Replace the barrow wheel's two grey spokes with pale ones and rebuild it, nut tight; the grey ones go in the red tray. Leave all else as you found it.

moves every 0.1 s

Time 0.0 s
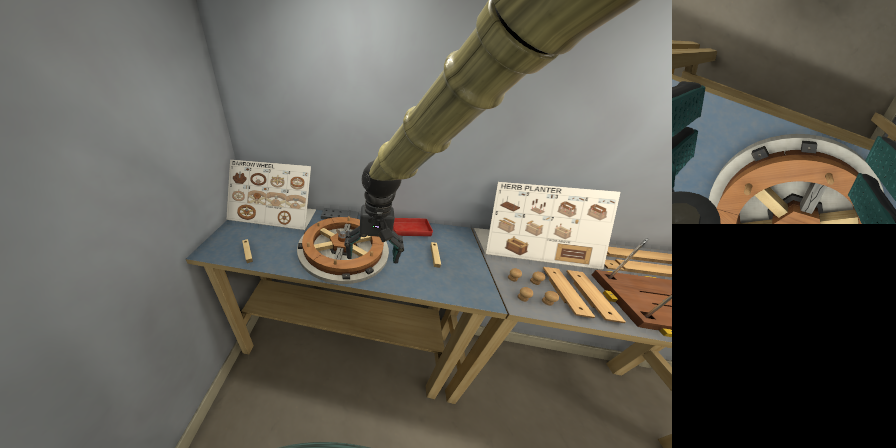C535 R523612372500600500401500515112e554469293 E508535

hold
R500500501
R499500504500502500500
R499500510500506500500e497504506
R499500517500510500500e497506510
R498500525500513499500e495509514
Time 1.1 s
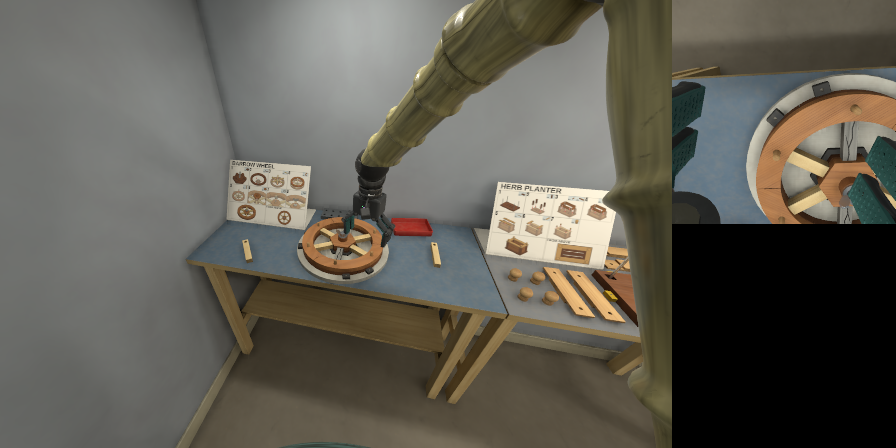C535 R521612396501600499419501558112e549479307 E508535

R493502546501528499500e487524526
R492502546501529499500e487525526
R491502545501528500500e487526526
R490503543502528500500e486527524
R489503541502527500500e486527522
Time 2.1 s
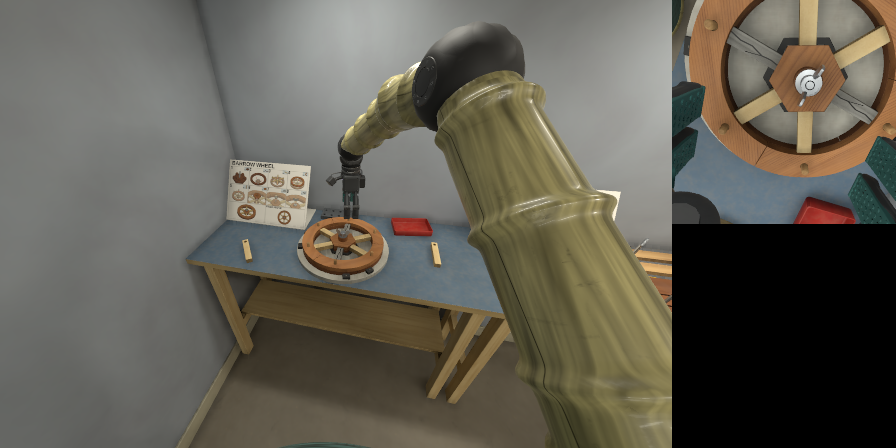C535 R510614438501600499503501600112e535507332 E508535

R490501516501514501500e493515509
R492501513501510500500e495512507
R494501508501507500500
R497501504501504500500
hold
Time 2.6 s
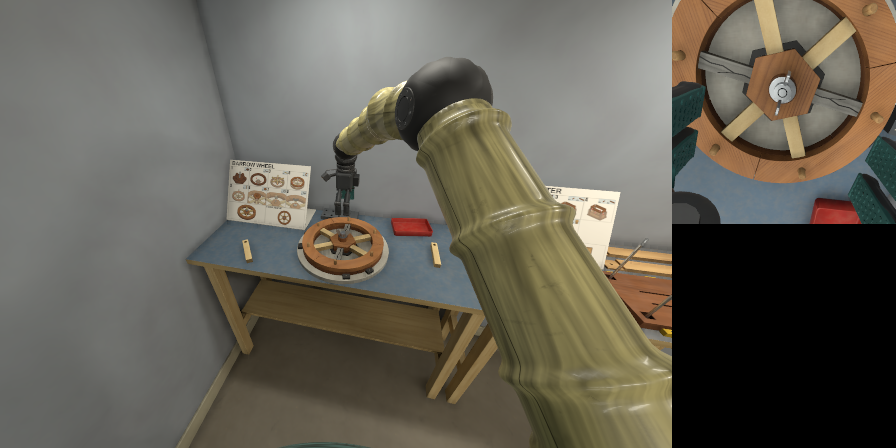C535 R506615445500600500521500598112e532514335 E508535

R500499500
hold
hold
hold
R502500499 B501500501
R503500498500501500500 B502500503
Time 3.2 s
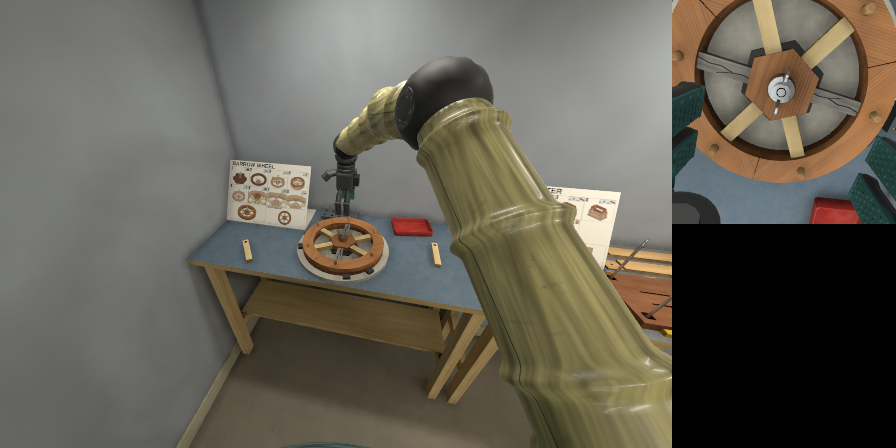C535 R507615444500600500521500598112e532513335 E508535

R503500497 B503500505
R504500496 B504500506
R507500494500501500500 B505500508
R510500493 B506500510
R511499492500501500500 B507500512
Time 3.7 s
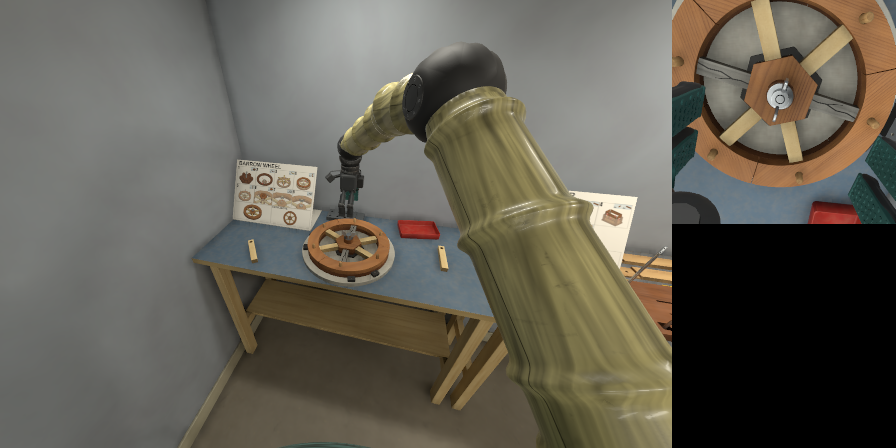C535 R511615441500600500523500597112e534510333 E508535

R513499490500502500500 B508500514
R516500489500503500500 B510500515
R520500488499503500500 B511500517
R522500488499503500500 B511500518
R523500485500503500500 B512500519
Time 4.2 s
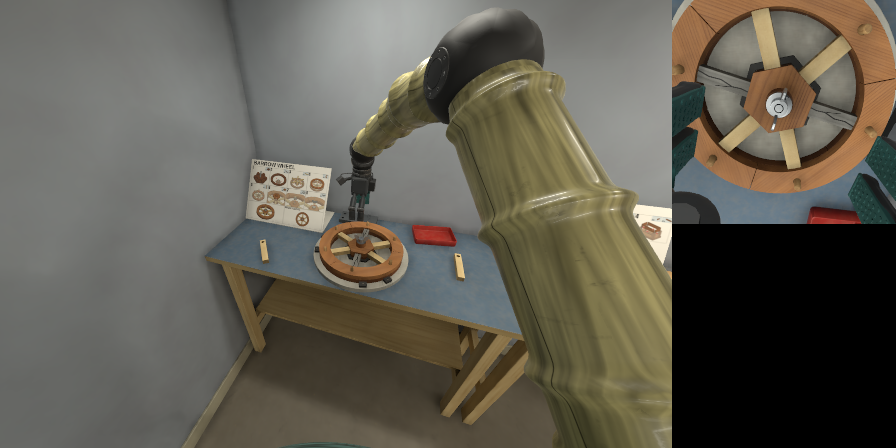C535 R521615435500600500528500596112e539504329 E508535

R525498483500503500500 B513500520
R527499483500504500500e517485490 B513500522
R528500482499504500500 B514500523
R530500481499504500500 B515500523
R531500480500504500500 B515500524
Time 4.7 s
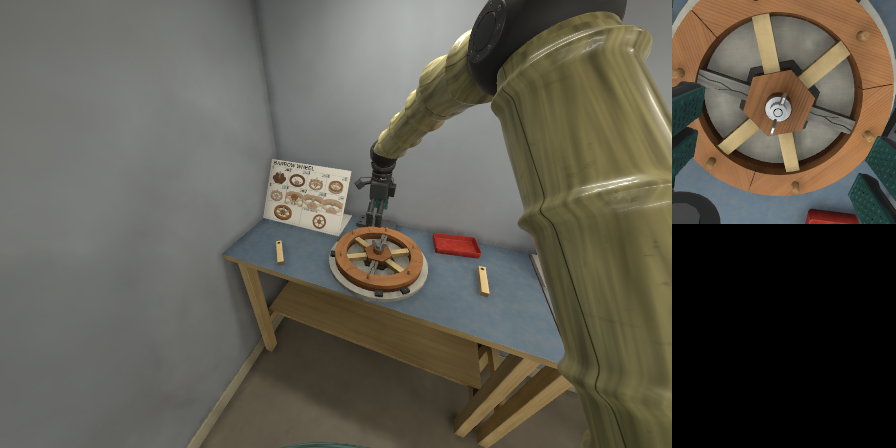C535 R536615425500600500535500594112e547495322 E508535

R531499479500505500500 B515500524
R531499477499505499500 B515500525
R532499477499505499500e517486487 B515500525
R532500476500505500500 B516500525
R533499476500505500500 B516500524
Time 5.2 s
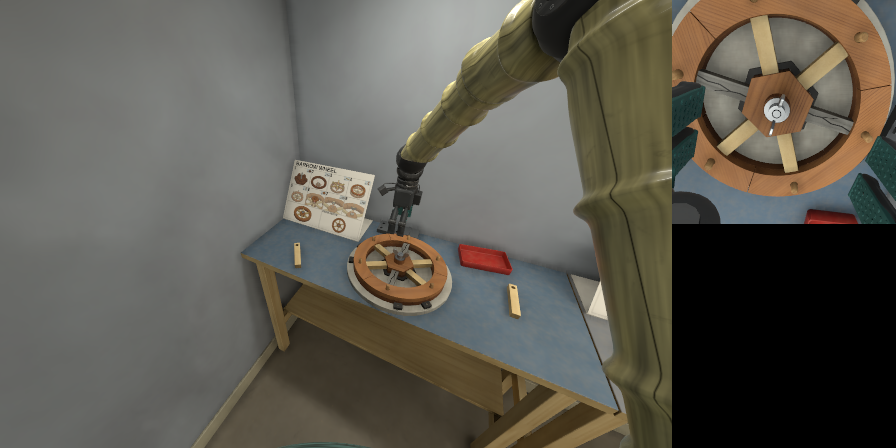C535 R554615413500600501544500590112e556487315 E508535

R531500475499504500500 B515500524
R529499475499504500500 B514500524
R529499475500505500500 B514500523
R529499475500505500500 B514500522
R529500475499505499500e515490486 B513500521
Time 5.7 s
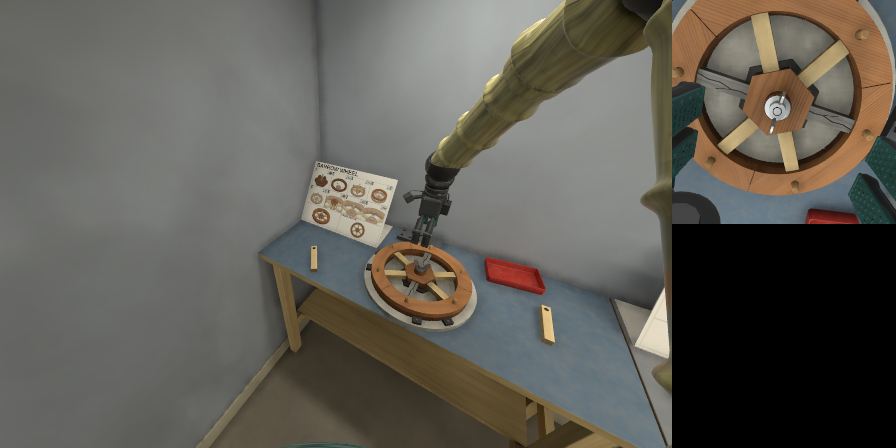C535 R570615399499600500551500586112e564480307 E508535

R526500477499504499500e515491486 B513500520
R524500477500504500500e513492487 B512500519
R523499478500504500500 B511500518
R522499479500504500500 B510500516
R520499480499504500500 B509500514
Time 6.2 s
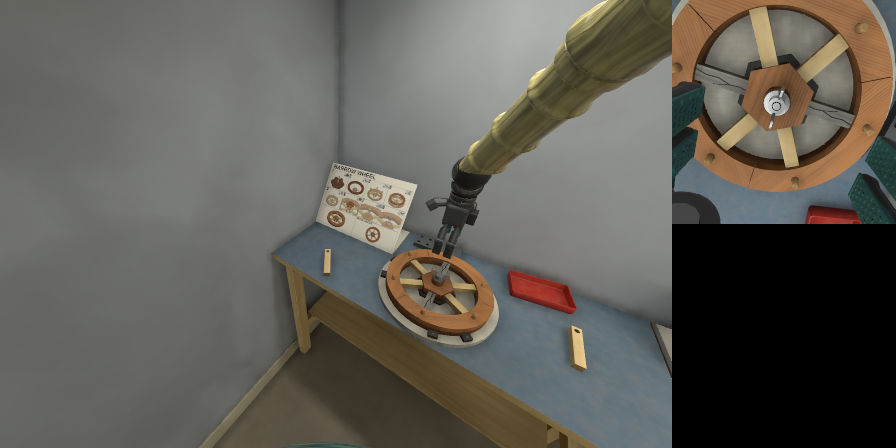C535 R583615387500600501558500582112e571475299 E508535

R518500482499503500500 B508500513
R516500484500503500500 B507500511
R514500486500503500500 B506500509
R513499488 B505500507
R510499490500502499500e506497494 B504500505
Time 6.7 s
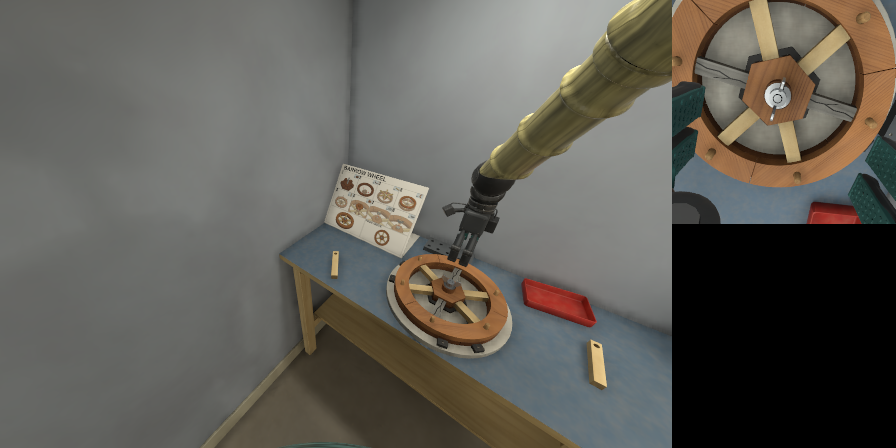C535 R591615379500600500562500579112e575472295 E508535

R508500492e505498495 B503500504
R506500494500501500500e503499497
R505500496e502500499
R504499497500501500500e502500499
R503499498
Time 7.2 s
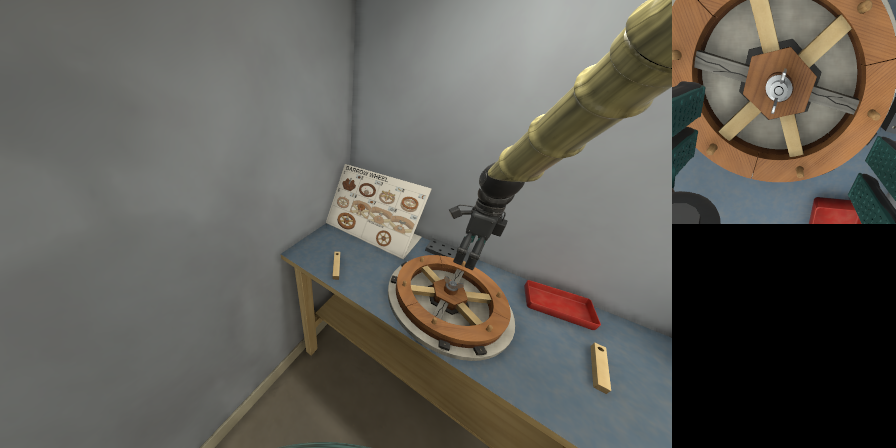C535 R594615377500600500563500577112e576472294 E508535

hold
hold
hold
E490502
E465509
E433517
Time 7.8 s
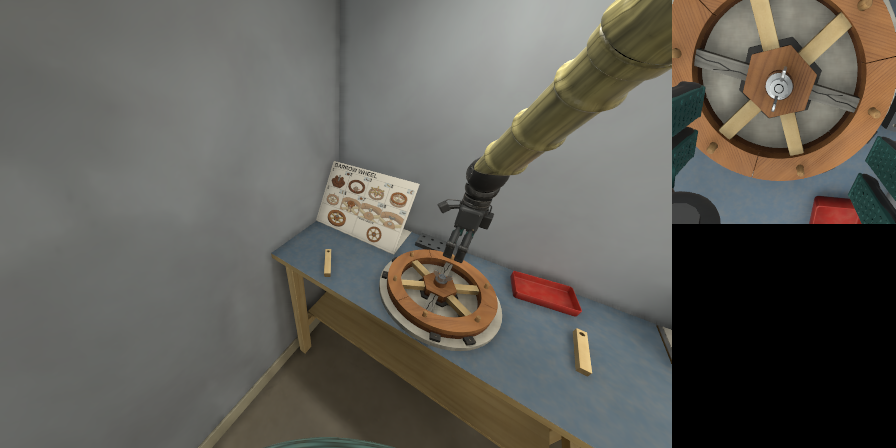C536 R582614384500600500557500582112e571471300 E503536

E406523
E397525
E408522
E438515
hold
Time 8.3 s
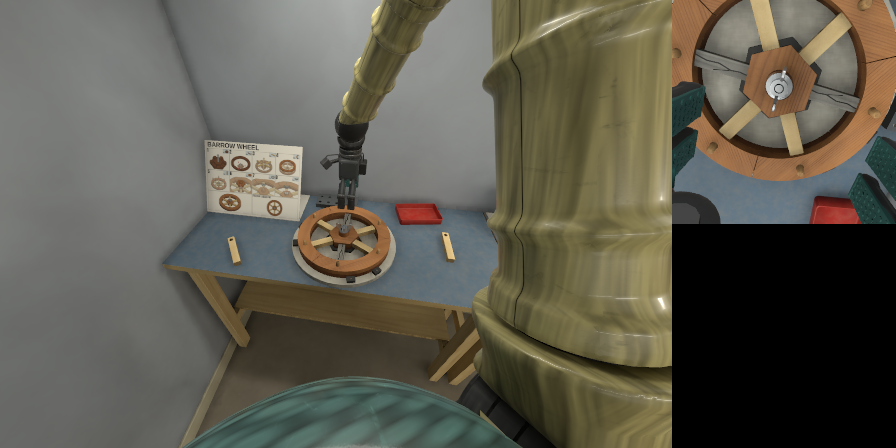C542 R504612407500600500515500599112e532469326 E477542

hold
hold
hold
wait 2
R496510497500500500460
R492522494500500500460
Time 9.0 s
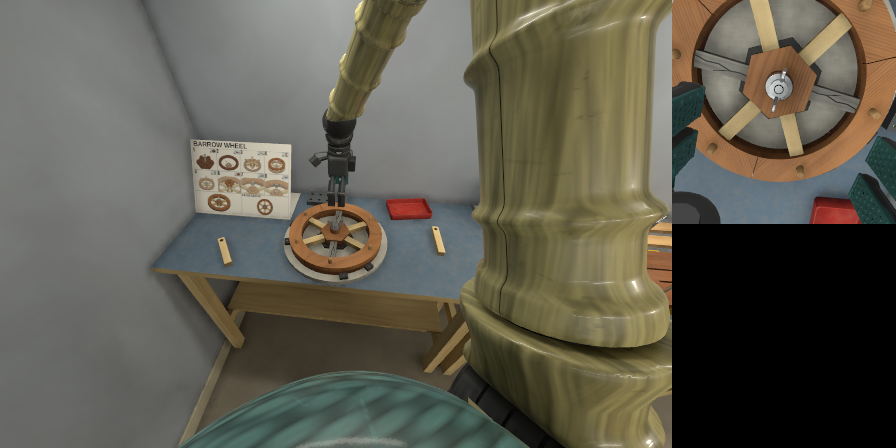C543 R499613407499600500512500599110e528469328 E476543

R493536494500500500460
R496545497500500500460
R498542499500500500467e491521524
R499533500e494517520
R500522499e496512513
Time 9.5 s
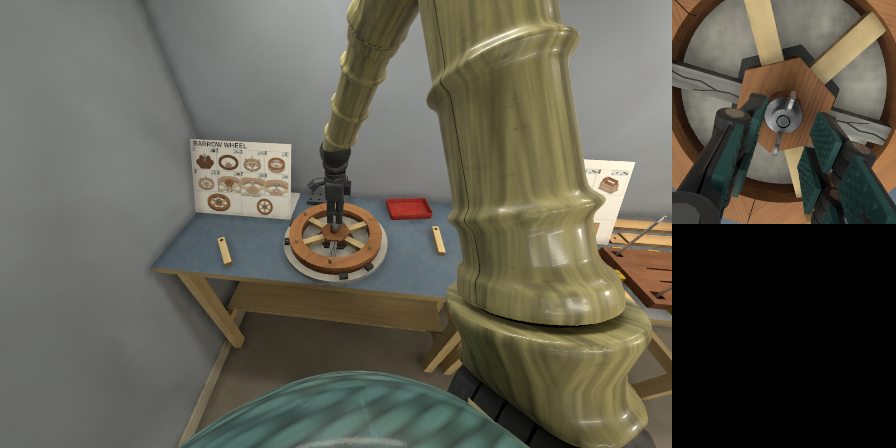C543 R497634405500600500512500599036e522479339 E476543

R500514499e497508509
R500508499e499505505
R500503500
hold
R500499500500500500464
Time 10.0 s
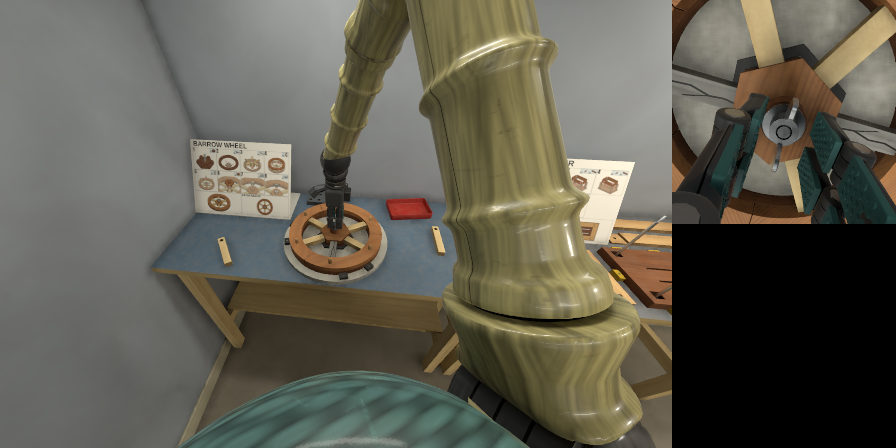C543 R497638405500600500512500599036e522481341 E476543

hold
hold
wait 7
R499499499
hold
hold
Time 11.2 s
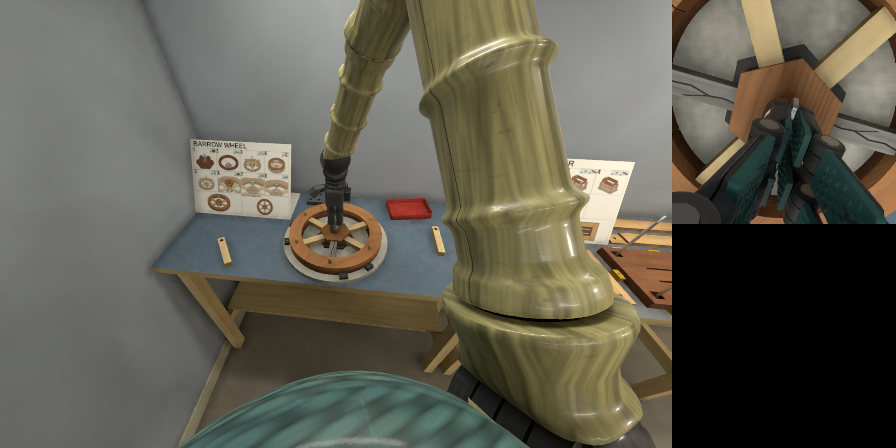C543 R497638405500600500512500599003e522481341 E476543

hold
R499499500500492500500
R499499500500484500500
R499499499500476500500
R500499499500468500500
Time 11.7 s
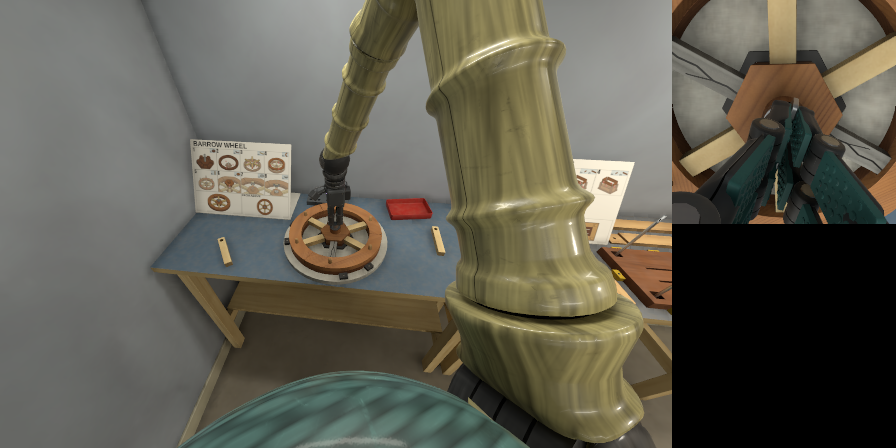C543 R497638405501600500485500599003e525481342 E476543

R500499499500457501500e535504511
R500500499499448501500
R500500500499444501500e546510515
R499500499499443500500e547513515
R499500499500443500500
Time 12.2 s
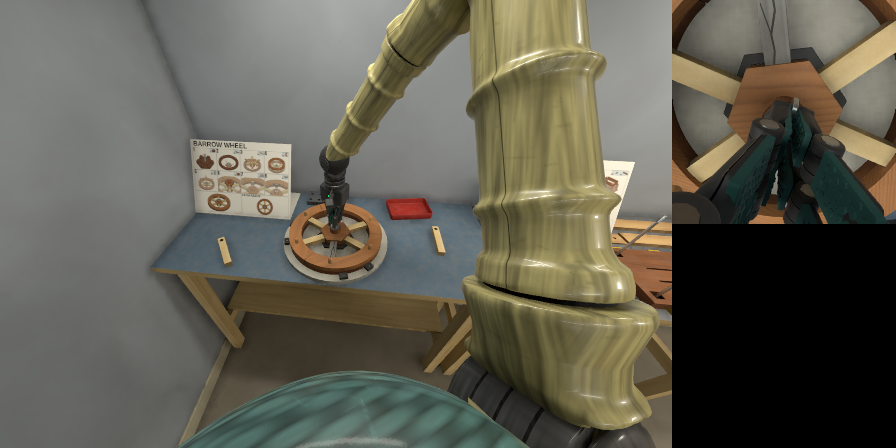C543 R497638405501600501409501540003e544485349 E476543

R499500499499443501500
R499500499499443501500e546521516
R499500499499443501500
R499500499499443501500e542525514
R499500499499443500500
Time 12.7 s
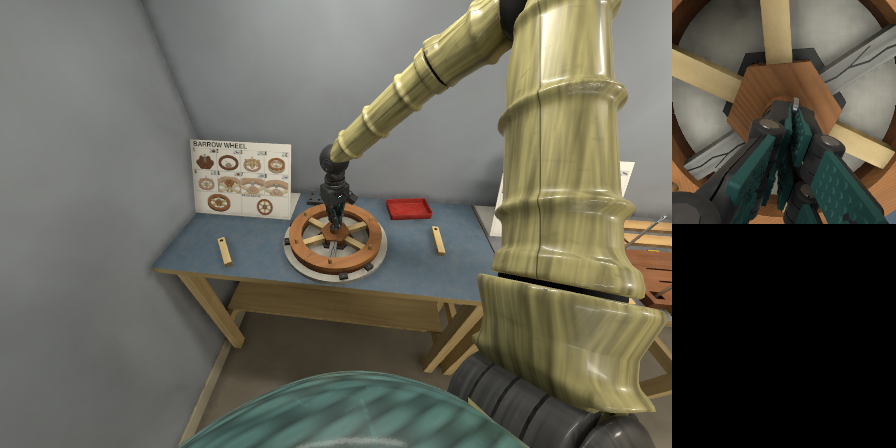C543 R497638405500600500421500439003e567495356 E476543

R499500499500443500500e535526511
R499500499500443501500
R499500499499444501500
R499500499499445500500e525524508
R499500499500445500500
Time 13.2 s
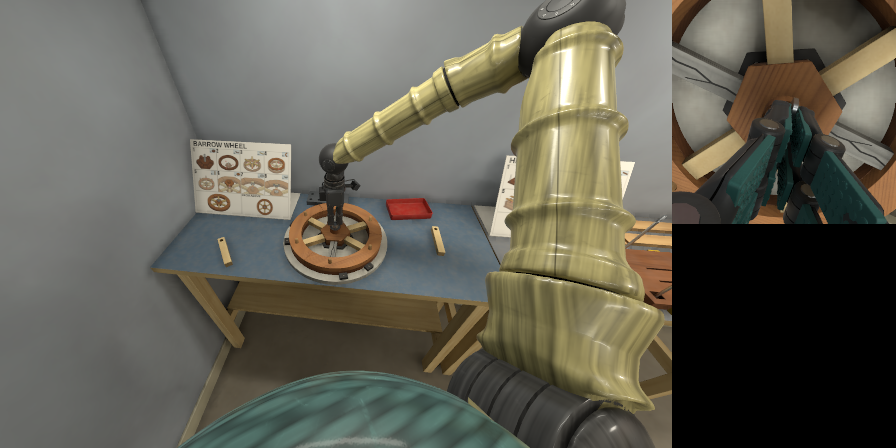C543 R497638405501600500515500401003e582508360 E476543

R499500499500446501500
R499500499500447501500e519521505
R499500499500447500500
R499500499499447500500e515519505
R498500499499448501500
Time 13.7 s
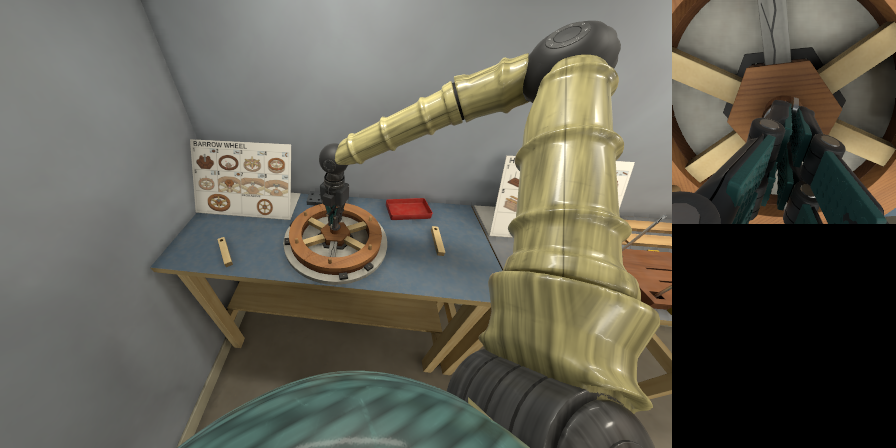C543 R497638405501600500591499459003e591518363 E476543

R498500499500448501500e512517503
R499500499500448501500
R498500499500448501500e510515503
R498500499500448500500
R498500500500451500500e507513503
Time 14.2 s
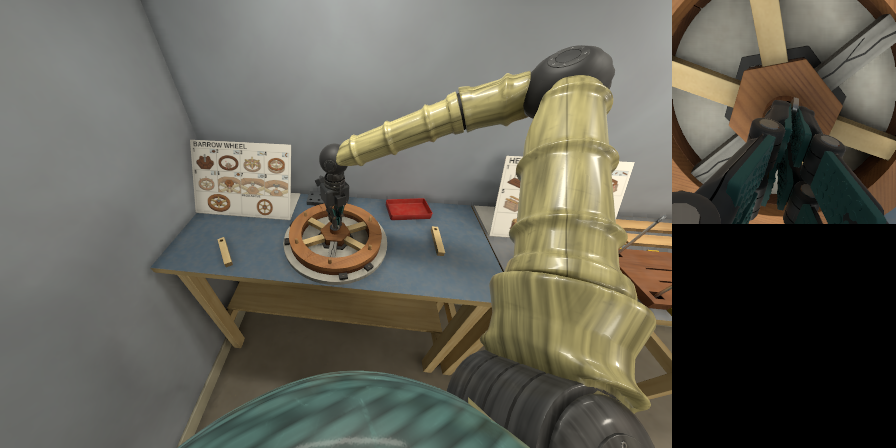C543 R497638405501600500585499553003e596526365 E476543

R498500500500470501500
R498500499500490501500
R498500499500498501500
hold
hold
R499500500500500500500
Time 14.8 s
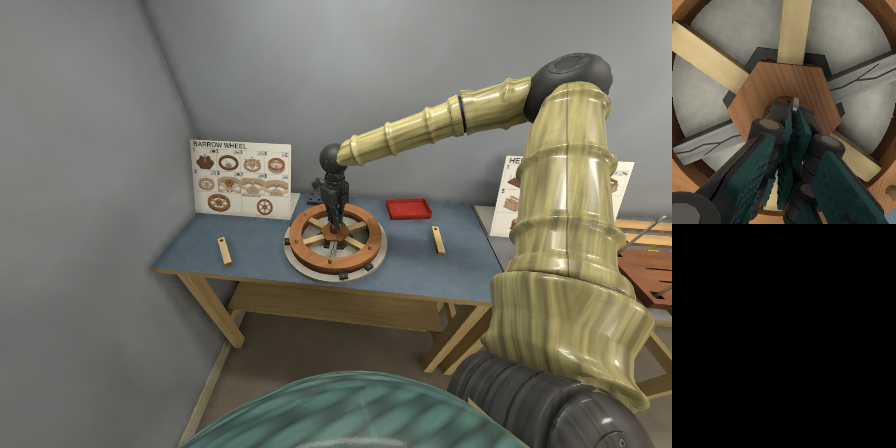C543 R497638405500600500574500567003e598528365 E476543

hold
hold
R499500499
R500500500500500500500
hold
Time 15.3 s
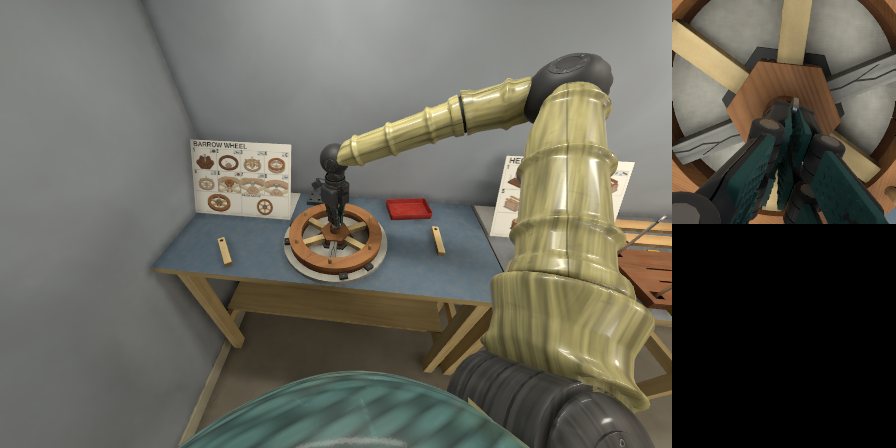C543 R497638405500600500573500568003e598528365 E476543

hold
hold
R499499499500500500528
hold
hold
hold
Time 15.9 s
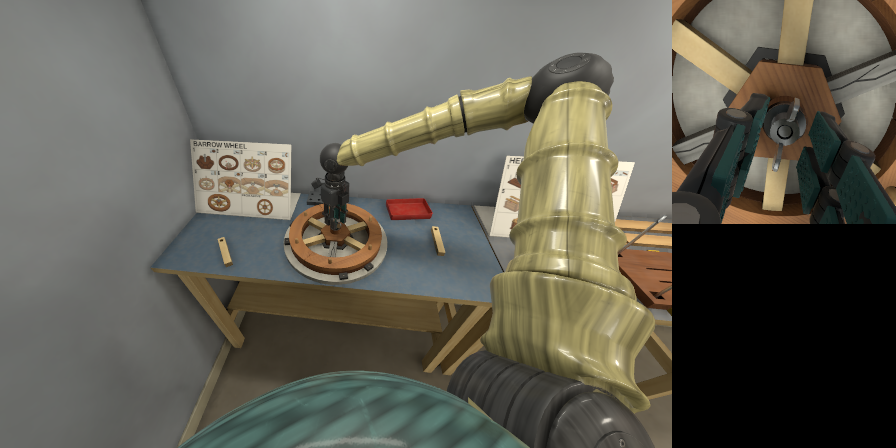C543 R497638405500600500573500568034e598528365 E476543

R500500500500501500534
R499500500500514500500e489485498
R498500499500534500500
R497499499501546500500
R499500499500551500500
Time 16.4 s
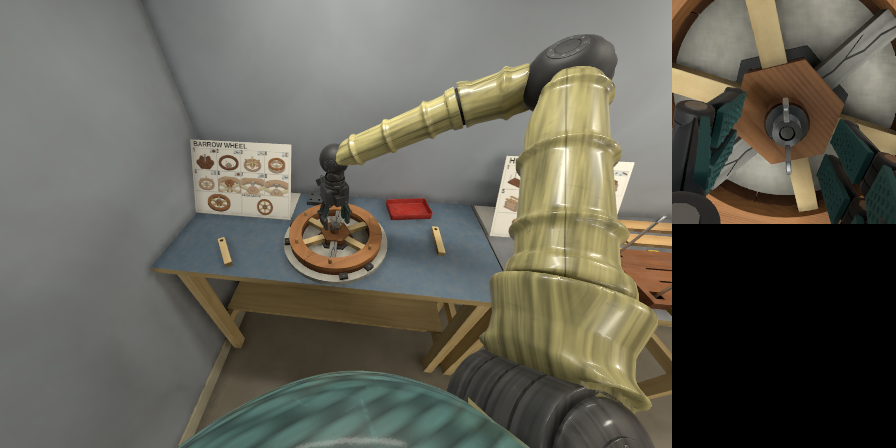C543 R497638405500600500595500531068e594521364 E476543

R500499500500551500500
R500500500500552500500
R499499499500554500500e486482495
R500499499500554500500
R500499500500553500500e482481495
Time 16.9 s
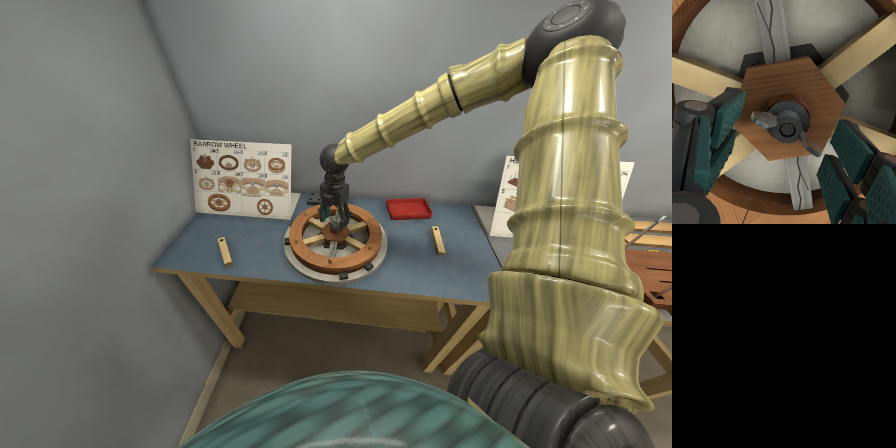C543 R497638405499600500578501437068e586511361 E476543

R500500500500554499500
R500500500500556499500e477479493
R499499499500557500500
R500499499500558500500
R500499500500559500500e467475490
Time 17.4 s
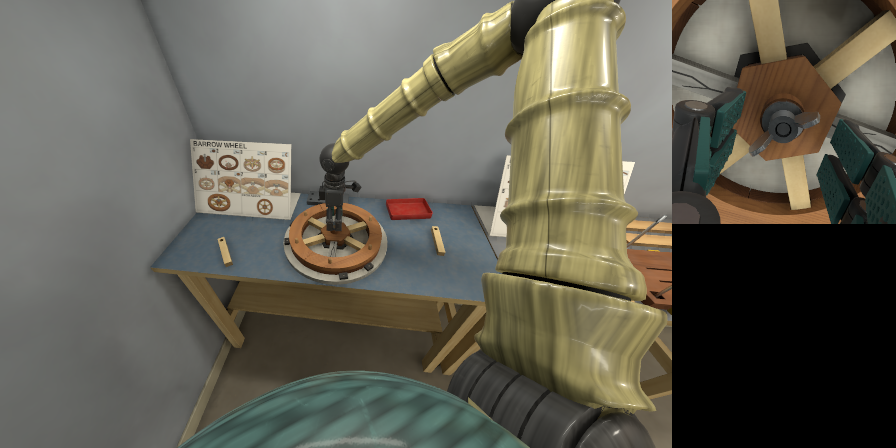C543 R497638405500600500483500402068e571499357 E476543

R499499500500559500500
R500499500500559500500e462478488
R500499500500559499500
R500499500500559499500e459481487
R500499500500559500500
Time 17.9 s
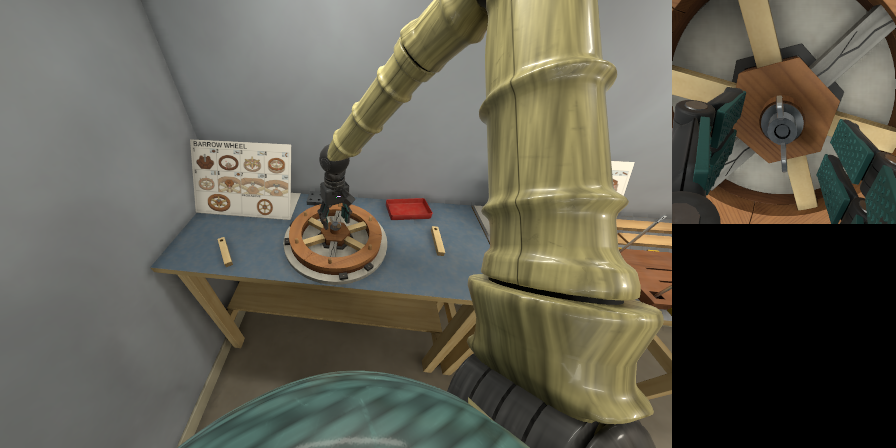C543 R497638405500600500404500473068e551487351 E476543

R500500500500559500500
R500500500500559500500
R500499500500559500500e458491485
R500499499500559499500
R500499499500558499500e459496486
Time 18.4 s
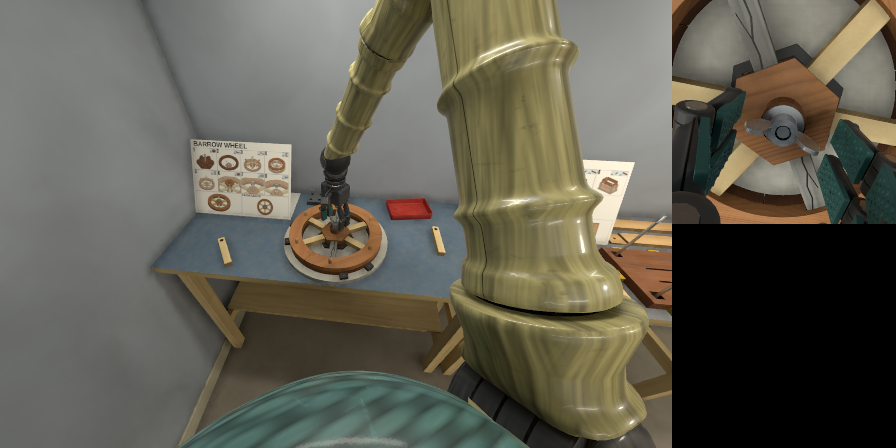C543 R497638405500600500434500575068e527481343 E476543

R500499500500558500500
R500500500500559500500
R500500500500559500500
R500500500501559500500e459504486
R500499500501559499500
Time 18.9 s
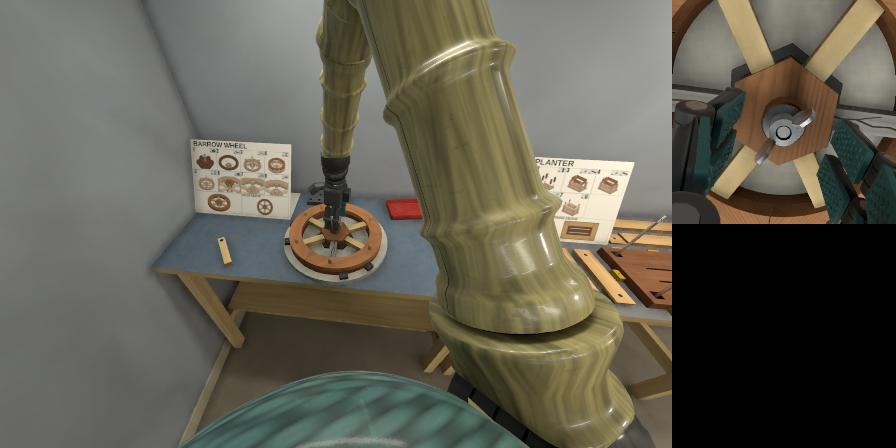C543 R497638405499600500539500592068e505482336 E476543

R500500500500547500460
R499500500500524500460
R501500500500506500460
R501500500500500500460
R500499499500499500477
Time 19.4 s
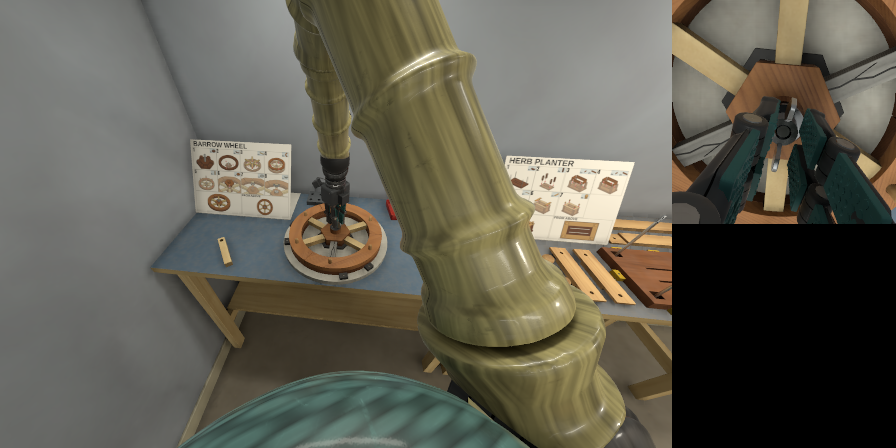C543 R497638405500600500575500567011e495484333 E476543

hold
hold
R500499500
R500499500500489500500e511497504
R500499500500466500500
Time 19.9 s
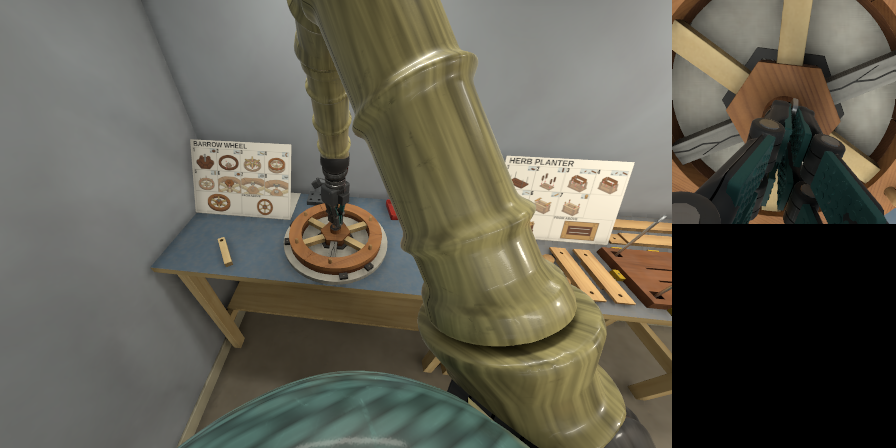C543 R497638405500600500570500572003e497483333 E476543

R500499499500447500500
R500500499500441501500e545493515
R500500499499441500500
R499500499499441500500e545499515
R499500500499441500500
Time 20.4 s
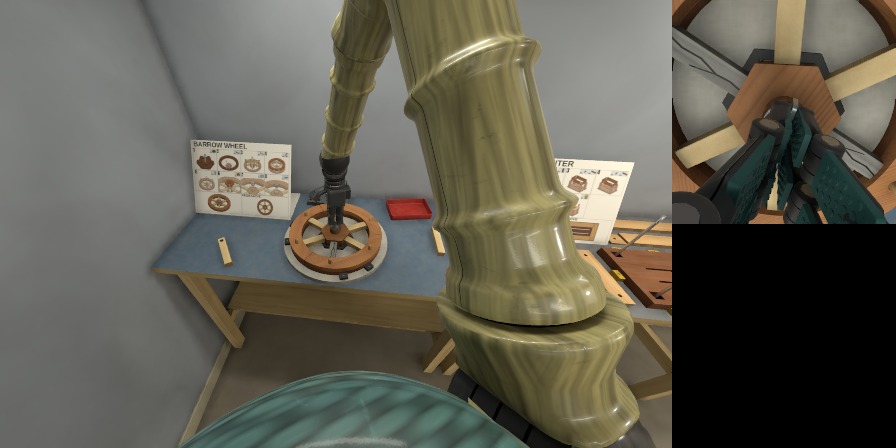C543 R497638405501600500471500596003e518481340 E476543

R500500500499440501500
R500500500499440501500
R499500499500441501500e547507515
R499500499500441501500
R499500499499441500500
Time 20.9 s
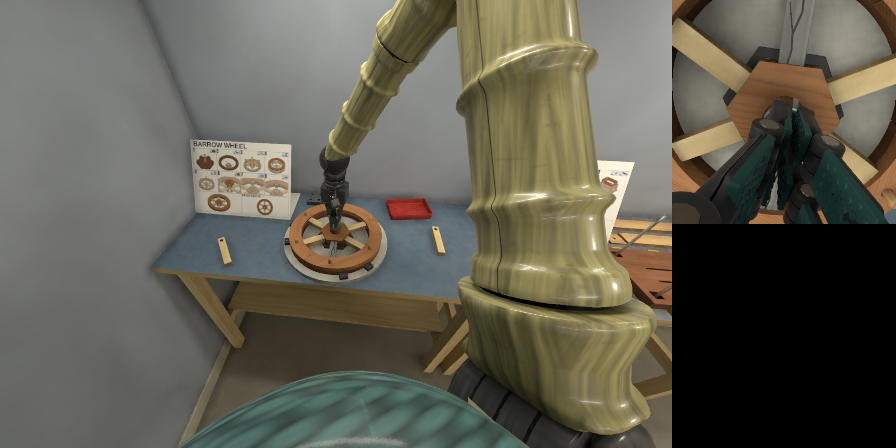C543 R497638405500600501401500516003e541484347 E476543

R499500500499441500500e547517516
R499500499499441501500
R499501499499441501500
R499501499499441501500
R498500499500440500500e541526513
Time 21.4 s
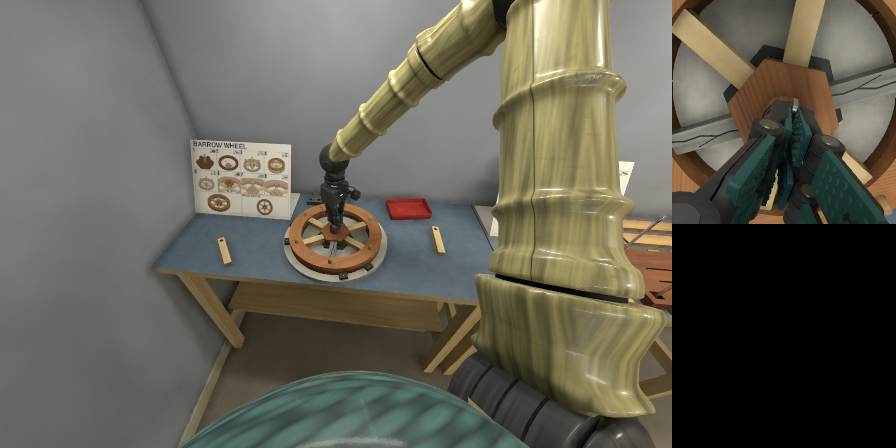C543 R497637405500600500443500418003e564493355 E476543

R498501499500441500500
R499501499499442501500
R499501499499442501500e532526510
R498501499499443501500
R498501499500445501500e524524508
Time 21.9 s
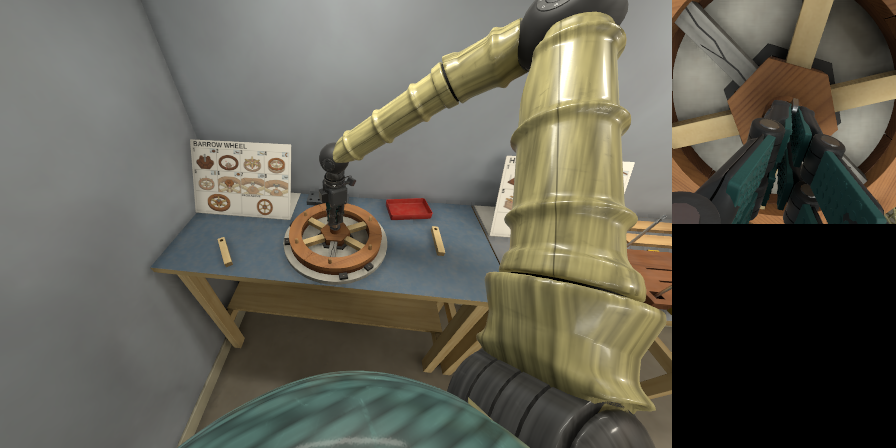C543 R497637405501600500547500412003e581507360 E476543

R498501499500446501500
R498501499500446501500e519522506
R498501499499446500500
R498501499499447500500e515520505
R498501499500448501500
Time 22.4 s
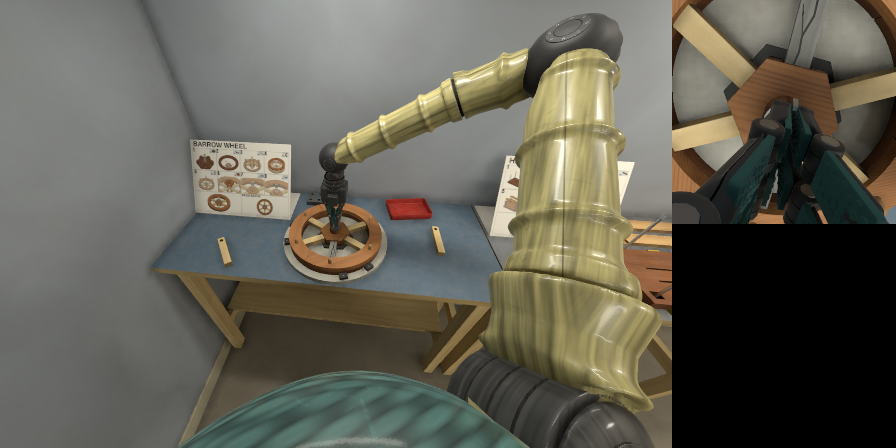C543 R497637405501600500600499494003e591517363 E476543

R498501499500449501500
R498501499500448501500e510516504
R498501499500456500500
R498501499500476501500
hold
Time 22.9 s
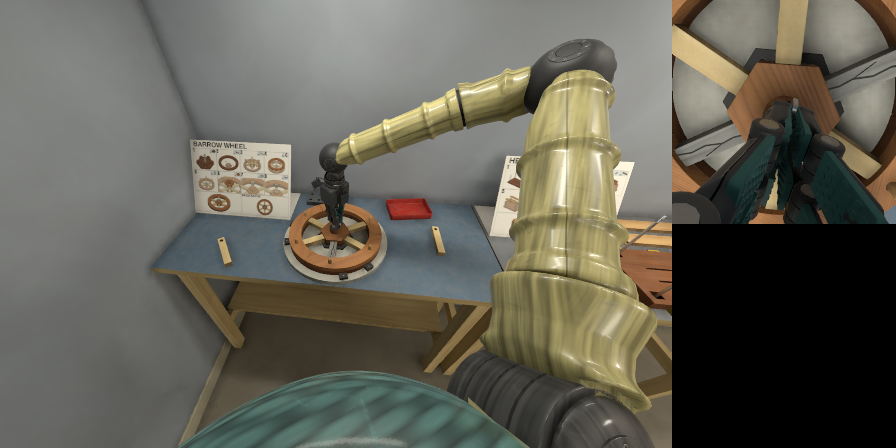C543 R497637405500600500574500567003e595524364 E476543

hold
R499500500500500500500
hold
hold
hold
R500500500500500500500
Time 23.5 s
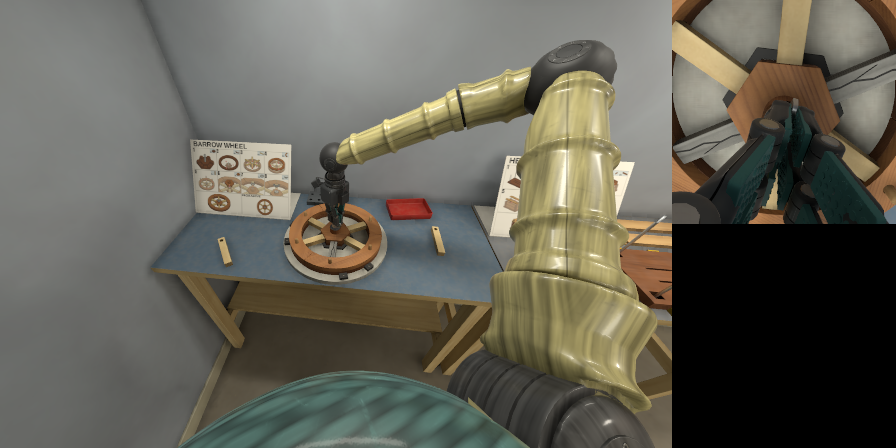C543 R497637405500600500573500568003e595524364 E476543

hold
hold
R499500499
hold
R499500499500501500528
hold
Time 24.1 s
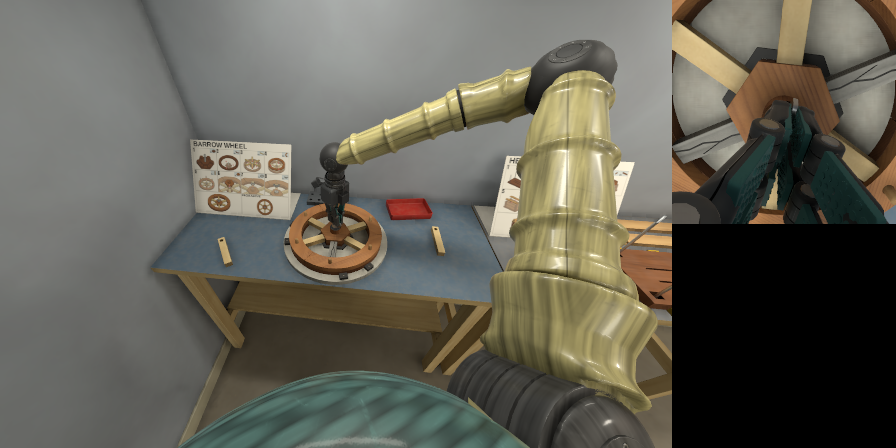C543 R497637405500600500573500568006e596524364 E476543

hold
hold
R499500499500510500534e493487497
R499500499500530500500e483475495
R498499499501545500500
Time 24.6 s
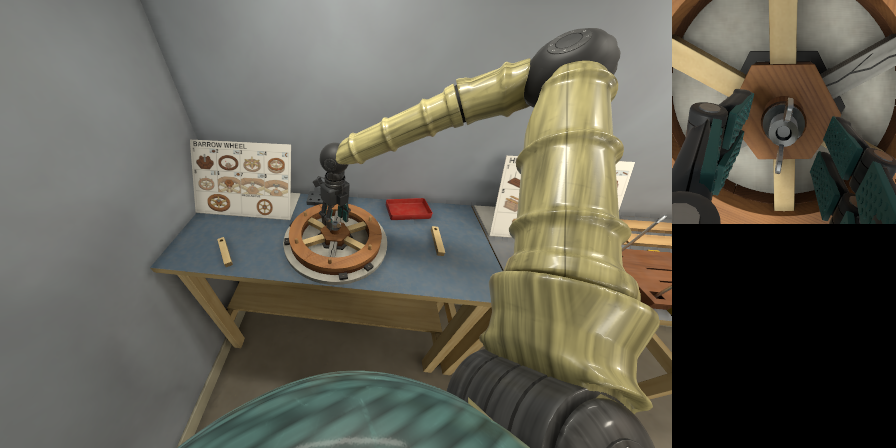C543 R497637405500600500586500551068e592519363 E476543

R498499498501551500500
R499500499500553500500e485482495
R500500500500554500500
R500500500500554500500
R499499499500554500500e479479493
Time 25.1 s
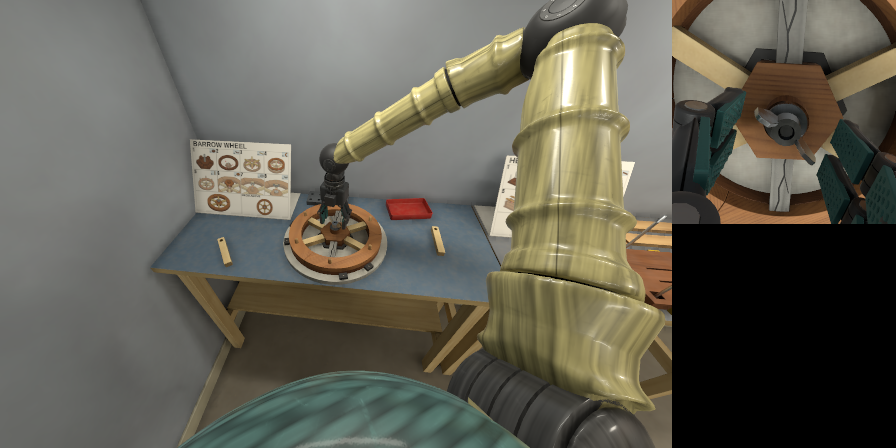C543 R497638405500600500590500456068e582507360 E476543

R500499499500556500500
R500499500500557500500
R500499500500558500500e469476491
R500499499500559499500
R500499499500559500500
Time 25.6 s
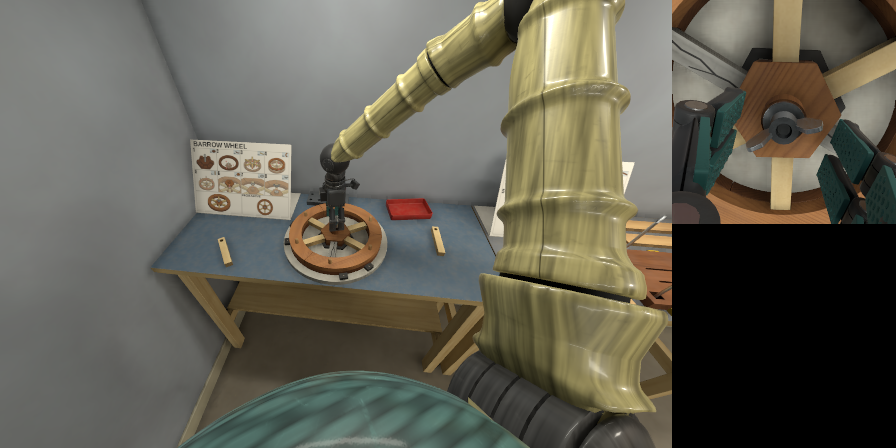C543 R497638405500600500503500400068e566495355 E476543

R500499500500559500500e462480488
R500499500500559500500
R500500500500559500500
R500500500500559500500
R499499500500559500500e458488487
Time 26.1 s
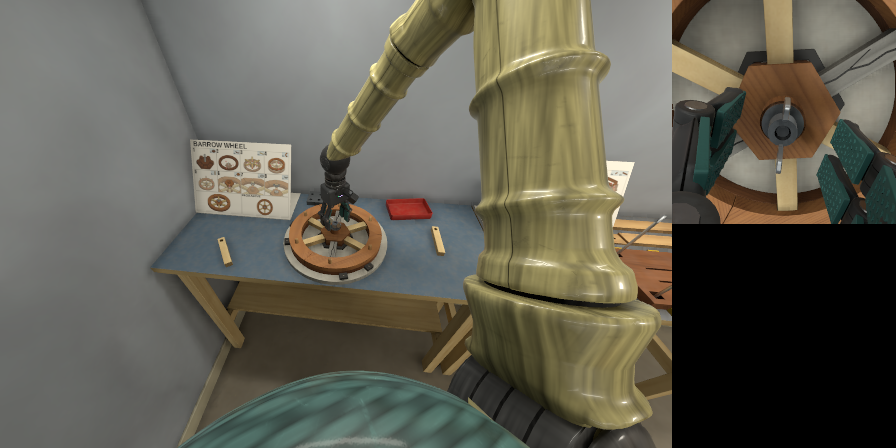C543 R497638405499600500411500454068e544484348 E476543

R500499500500559500500
R500499500500559500500
R500499500500559499500
R500499499500559499500e460497487
R500500499500558500500
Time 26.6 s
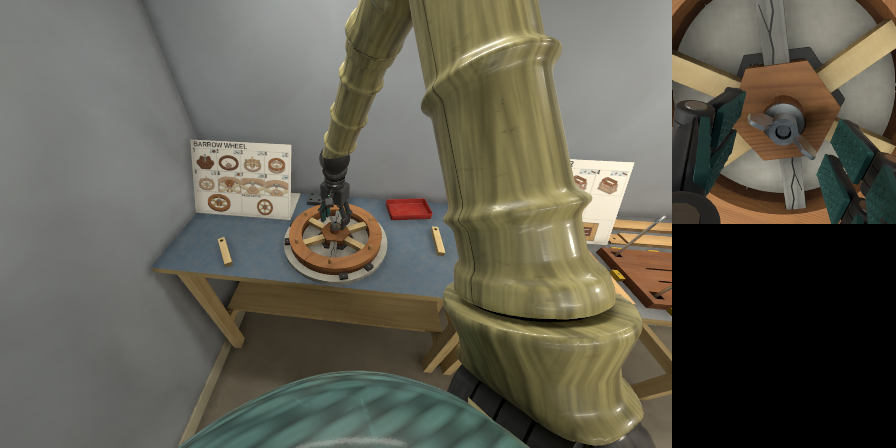C543 R497637405500600500420500561068e521481341 E476543

R500500500500555501500
R500500500500550500500e468502489
R499499500500547500500
R500499500500550500500
R501500500500555500500e461507487
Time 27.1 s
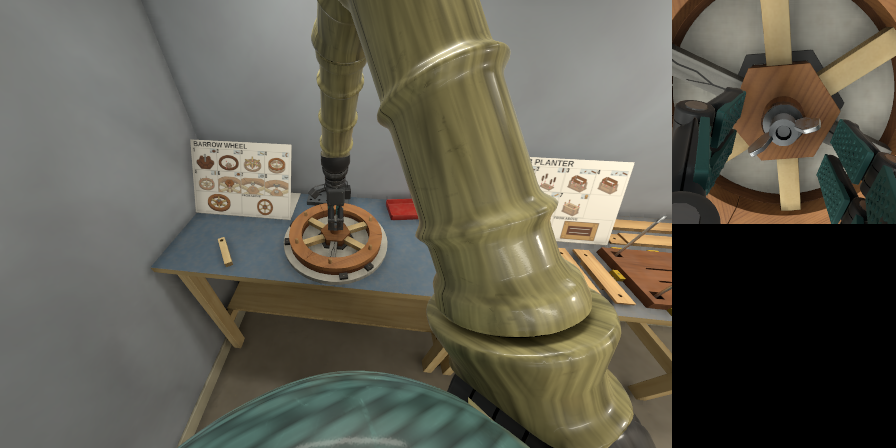C543 R497637405499600500507500600068e502482335 E476543

R500500499500558500500
R499500499500556500460e459512486
R499499500500537499460
R500500500500514499460
R501500500500502500460
